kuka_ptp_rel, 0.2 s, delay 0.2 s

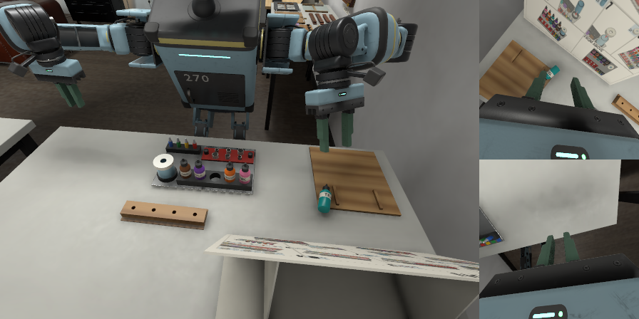R joints 128 77 -76 126 -74 107 -125, 373 -355 169, 1 0 -100, -5 -100 0, 19. L joints 146 65 -98 116 -101 92 -107, 524 365 210, 45 21 -87, 42 -91 0, 48. Torso joints 384. Base. Camera 925 183 543, -70 -5 -71, -10 100 2

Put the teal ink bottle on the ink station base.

L: PTP_REL {A1 -1.26, A2 5.20, A3 0.35, A4 3.30, A5 -1.88, A6 -5.62, A7 -7.79}
